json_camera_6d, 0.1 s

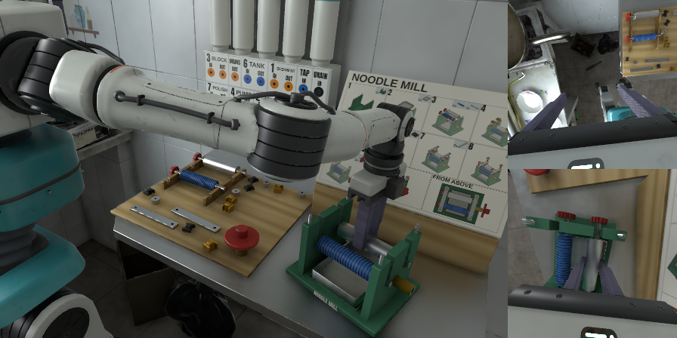R 233 146 757, -3 88 47, 73 -30 61, 33. L -527 -315 919, -2 88 47, 87 25 -42, 128. Base. Camera 578, 2 -88 -47
{"right": {"position": [0.233, 0.146, 0.757], "rotation": [-0.679, -0.363, 0.638, 0.733, -0.302, 0.609], "gripper": 0.033}, "left": {"position": [-0.527, -0.315, 0.919], "rotation": [0.487, -0.404, 0.774, 0.873, 0.249, -0.419], "gripper": 0.128}, "base": [0.000, 0.000, 0.000]}

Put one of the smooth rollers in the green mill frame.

{"right": {"position": [0.233, 0.149, 0.759], "rotation": [-0.680, -0.362, 0.638, 0.733, -0.304, 0.609], "gripper": 0.023}, "left": {"position": [-0.528, -0.315, 0.919], "rotation": [0.487, -0.405, 0.774, 0.873, 0.249, -0.419], "gripper": 0.128}, "base": [0.000, 0.000, 0.000]}
